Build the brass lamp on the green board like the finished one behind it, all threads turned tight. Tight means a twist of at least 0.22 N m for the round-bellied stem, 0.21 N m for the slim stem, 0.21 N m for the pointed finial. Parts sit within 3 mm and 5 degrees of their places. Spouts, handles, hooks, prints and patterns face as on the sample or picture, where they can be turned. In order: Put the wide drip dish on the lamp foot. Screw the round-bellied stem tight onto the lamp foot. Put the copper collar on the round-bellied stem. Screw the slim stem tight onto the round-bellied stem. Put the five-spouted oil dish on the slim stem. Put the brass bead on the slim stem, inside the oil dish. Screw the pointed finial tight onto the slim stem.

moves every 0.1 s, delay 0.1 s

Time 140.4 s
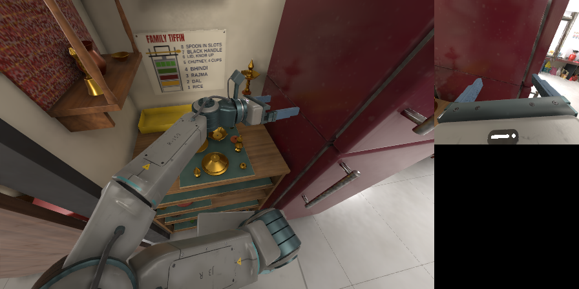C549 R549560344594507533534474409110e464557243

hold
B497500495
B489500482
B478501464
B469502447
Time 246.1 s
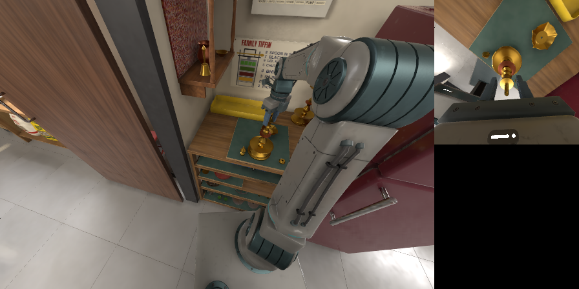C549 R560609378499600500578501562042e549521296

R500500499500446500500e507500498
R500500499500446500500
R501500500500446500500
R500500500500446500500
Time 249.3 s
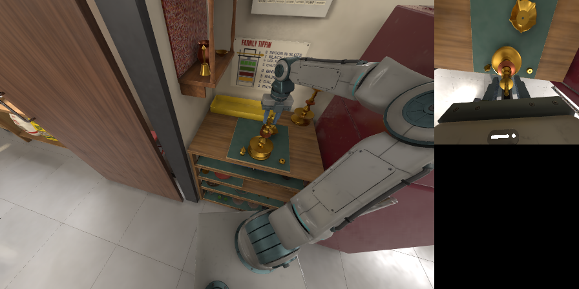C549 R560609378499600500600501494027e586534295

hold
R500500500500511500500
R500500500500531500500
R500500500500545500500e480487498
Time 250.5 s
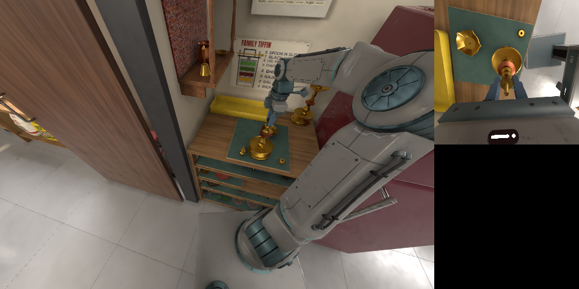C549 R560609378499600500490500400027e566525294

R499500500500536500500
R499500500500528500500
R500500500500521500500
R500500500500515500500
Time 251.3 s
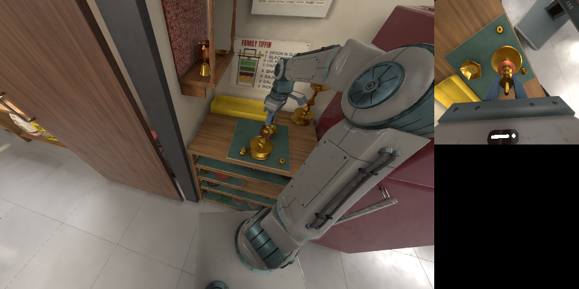C549 R560609378499600500434500425027e561523294

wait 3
R501500500
hold
hold
R501500500500513500500
R501500500500525500500
R501500500500525500500
R500500501500519500500
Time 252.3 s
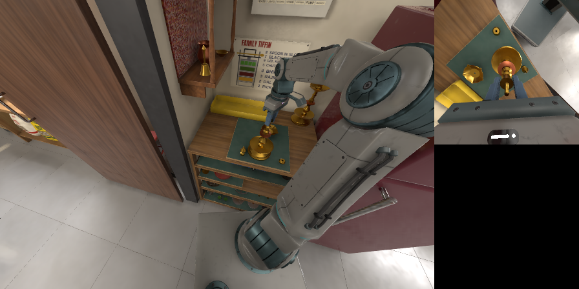C549 R560609378499600500423499437027e560523294

R500500501500513500500
R500500501500509500500
R501500500500506500500
hold
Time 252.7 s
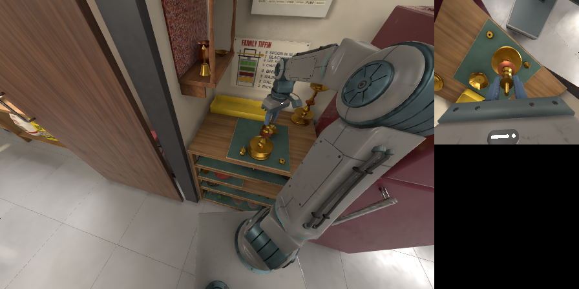C549 R560609378499600500412499453027e559523294

hold
R501500500500502500515
hold
hold
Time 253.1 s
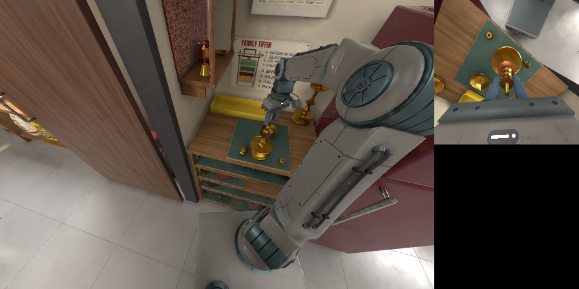C549 R561609378499600500411499455042e559523294

hold
R499500500500496500500
R499499501500476500500
R499499500500456500500e511502499
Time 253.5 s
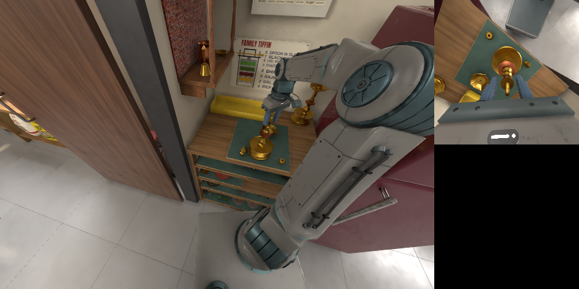C549 R560609378499600500411499454042e559523294

R500499500500446500500
R501499500500444500500
R500498501500444500500
R500498500500444500500e517506499
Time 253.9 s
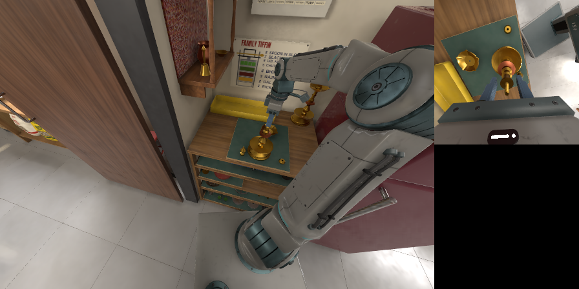C549 R560609378499600500465499406042e564524294

R500499500500444500500
R500498500500448500500
R500495500500465500500
R501491500500484500500
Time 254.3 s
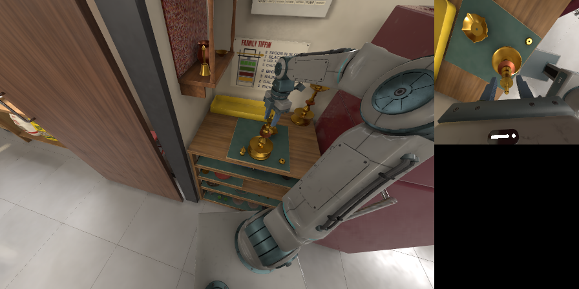C549 R560608378499600500545500411042e571526294

R501485501500491500500
R501479503501489500500
R505480508502486499500
R510486513504485498506e511505503
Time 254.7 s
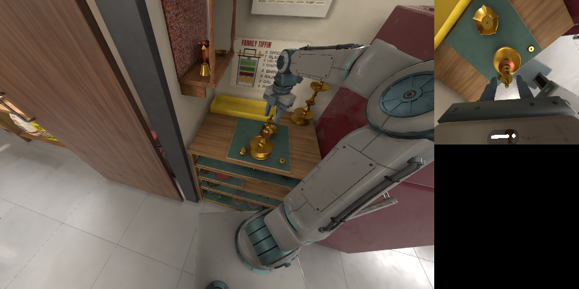C549 R561601379499600500563501422042e572526292

R515501522506486498500
R519515528508487497520
R520529531509488496500
R520537530509488496521
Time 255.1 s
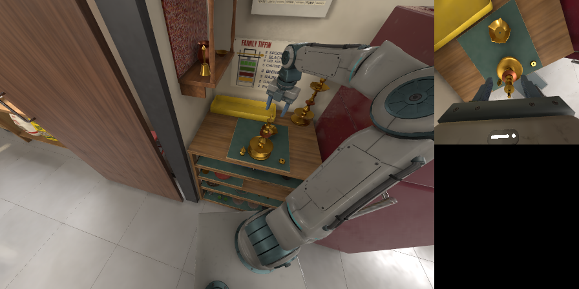C549 R567601388502600509578504438063e578530296

R519542529509488495500
R518543528510489495517
R516545526510489494500
R515546525509489494508
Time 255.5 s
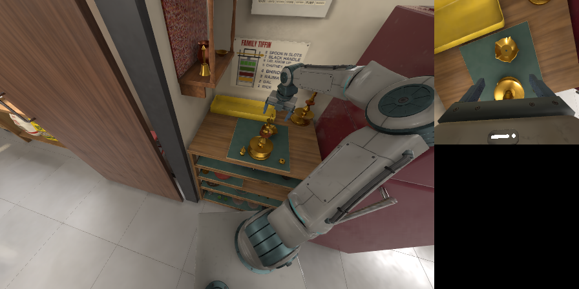C549 R575618400506597523588506453101e586537303

R512546523508489494500
R510544521508491494500e510519517
R507537516507493495500
R505530512505495497500
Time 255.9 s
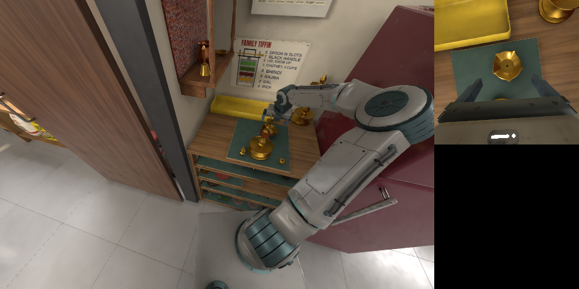C549 R580638410510593535595502468109e591545311

R503519507503497498500
R502511504
hold
hold
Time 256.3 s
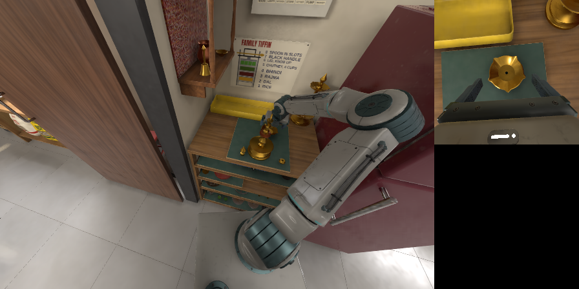C549 R582647414511591540596500473109e592549315

R500500500
hold
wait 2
R501505502
R501510504
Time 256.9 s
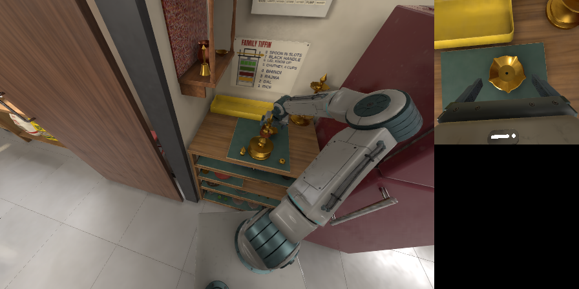C549 R582648414511591540596500473109e592550316

R502517507
R502521510
R502522510
R503518508
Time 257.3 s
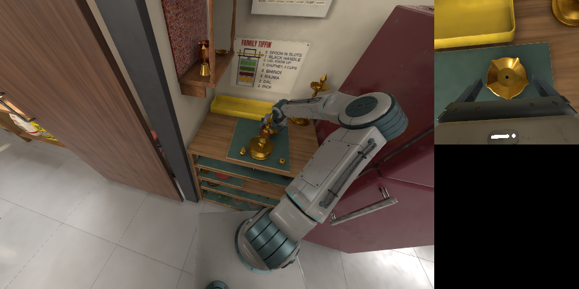C549 R582655417511591540596500473109e593554320

R502512504
R501506503
hold
hold
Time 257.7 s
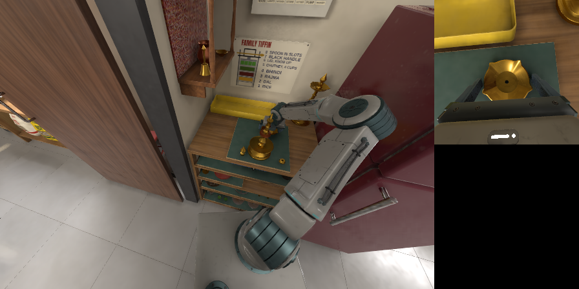C549 R583660419511591540596500473109e593558324

R500500499500500500460
R500500500500500500460
R500500500500500500460
R500500500500500500490
R500500500500500500490
R500500500500500500490
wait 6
R499500500
hold
hold
R499496500
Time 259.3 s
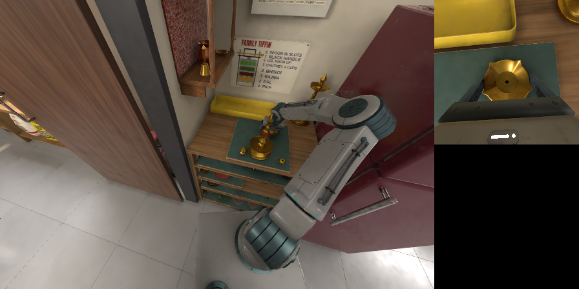C549 R583660419511591540596500473099e593558324

R498490500
R499480499
R499470497
R498460495e500484483
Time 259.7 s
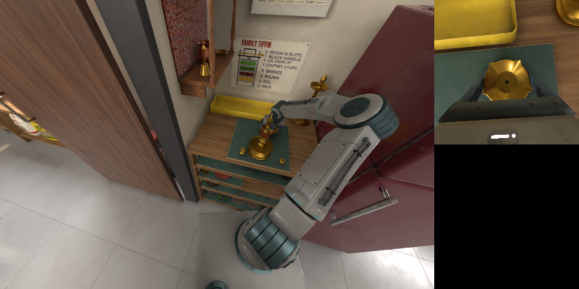C549 R582656419511591540596500473099e592556322

R497453493
R496450492
R494450490
R493450489
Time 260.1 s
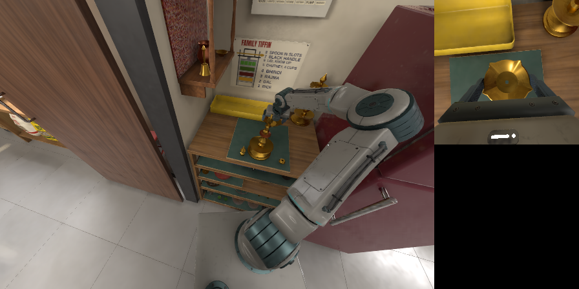C549 R581637417511591540596501473099e591548314

R493450487
R492451486
R491452484500499500500e491483477
R490453482e491483476
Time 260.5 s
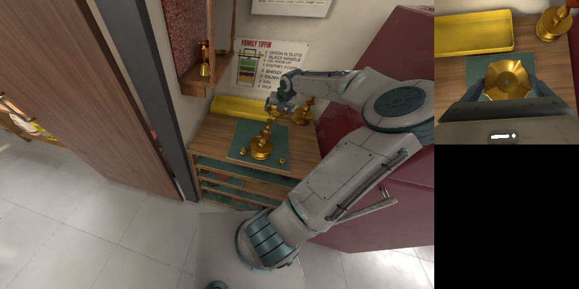C549 R578616411511591541596501473099e586538304

R489455480e487482475
R486458477e483482473
R484461473
R483468468
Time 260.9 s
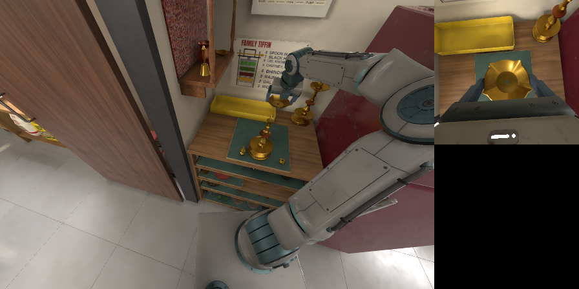C549 R573596403510591541597501474099e581530292

R481477465
R479490465
R481501467
R486510473
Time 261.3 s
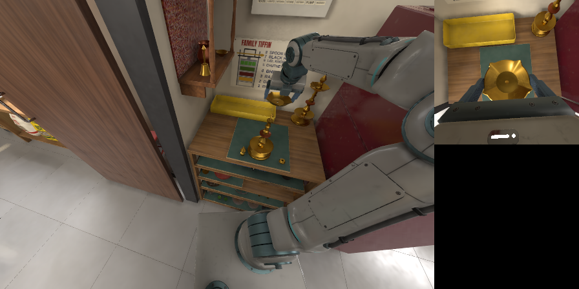C549 R565585388510591541597501474099e571523277

R490513481
R494511490
R498507496
R500503499
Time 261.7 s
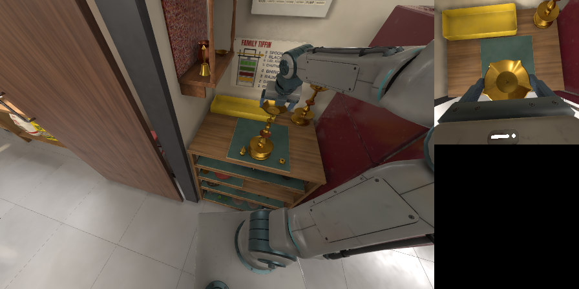C549 R560590380510591541597501474099e570522270

R500501500
hold
hold
R501500500
R501501500
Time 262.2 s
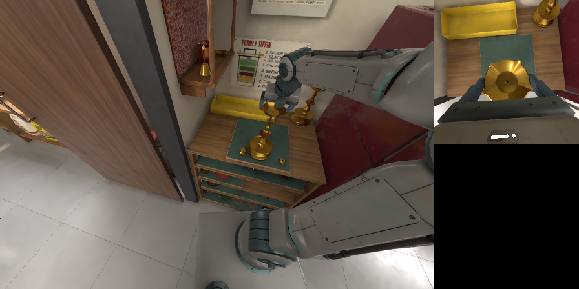C549 R560591379510591541597501474099e570522270

R500502500
R500502500
R500502500
R500503500
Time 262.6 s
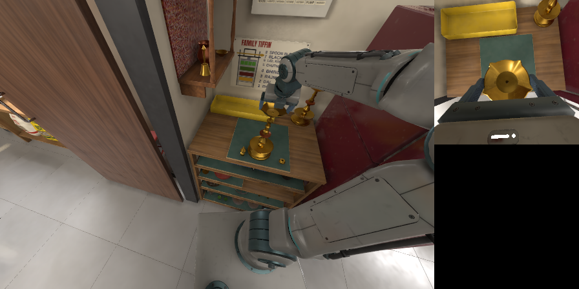C549 R561592380510591541597501474099e570522270

R500504499
R500505499
R500507500
R500508500
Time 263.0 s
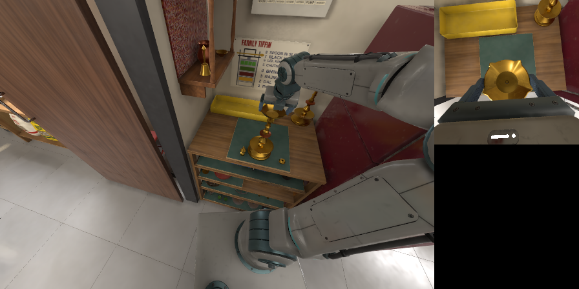C549 R561594379510591541597501474099e570522271

R500509500
R500509500
R500508500
R500508499
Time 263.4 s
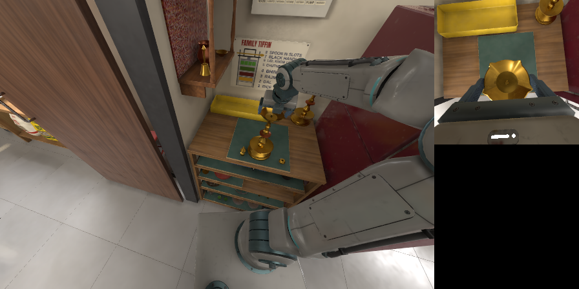C549 R561598380510591541597501474099e569522272

R500506499
R500503500
R500501500
hold
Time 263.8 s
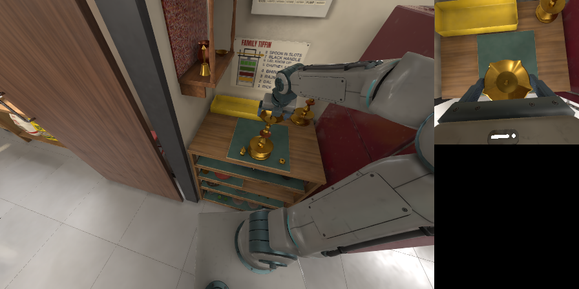C549 R561601379510591541597501474099e569522272

hold
hold
R500500501500500500511
hold
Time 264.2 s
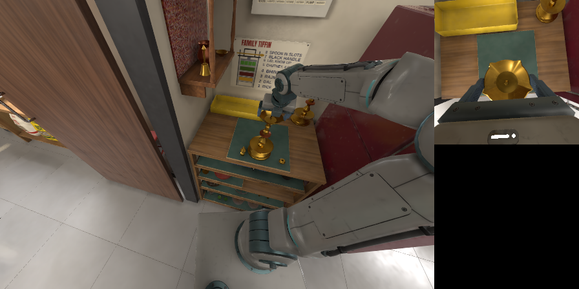C549 R561601379510591541597501474101e569522272

hold
hold
R500498499
R500495498e498499496
R500489496e500499493
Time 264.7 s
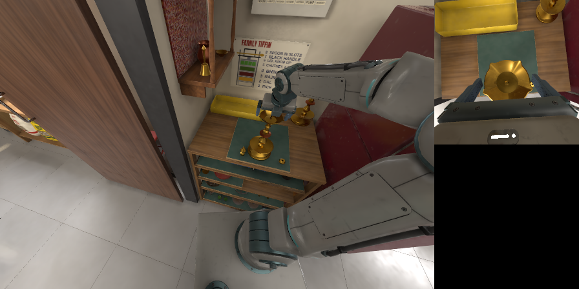C549 R560600379510591541597501474110e569522272

R501482494e504501489
R504475490500499500500e512504484
R510471484500497500500e519507479
R517473479500496500500e524511475
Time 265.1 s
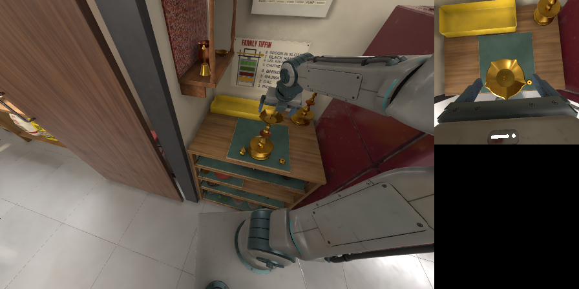C549 R562591376510591541597501475110e571522268

R523482475499495500500e527515472
R527495473499495500490e527517471
R528510473499495500500e526518471
R526524475500494500487e524519474
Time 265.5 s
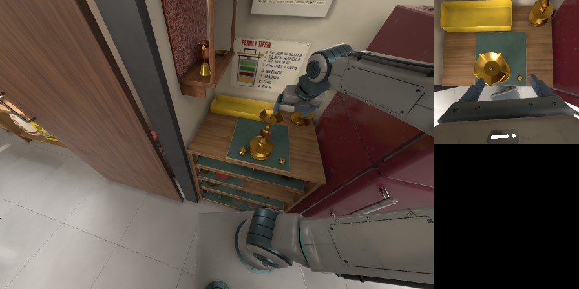C549 R572586365507591542598501482100e582528256

R522535480500494500500e521518479
R518543483499494500486e518516485
R515547487499494500500e515514490
R513548489500495500487e522519494
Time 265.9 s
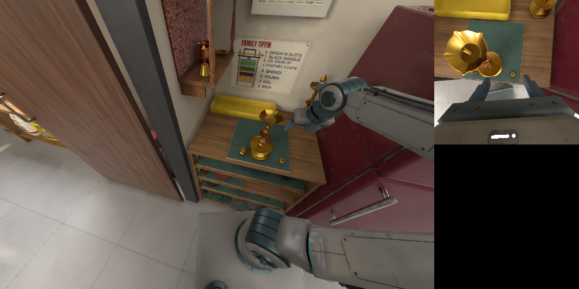C549 R581602357503591542600501491073e592536247

R511548491500495500500e528523497
R510549494500494500492
R508550496500494500500
R506549498500495500500
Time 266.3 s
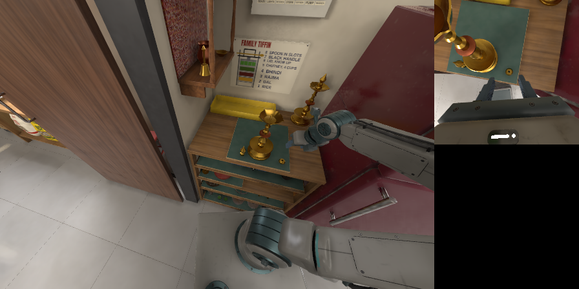C549 R586624354499591542600501500052e602545246

R505547501500495500500
R504542503500496500500
R502533505501497500500
R501523505501498500497
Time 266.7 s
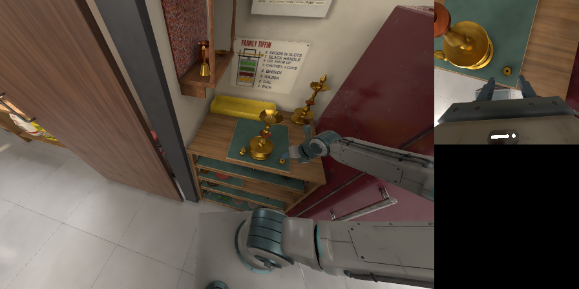C549 R587643354496591542600502507052e608549252

R500513504
R500506502
hold
R500500500
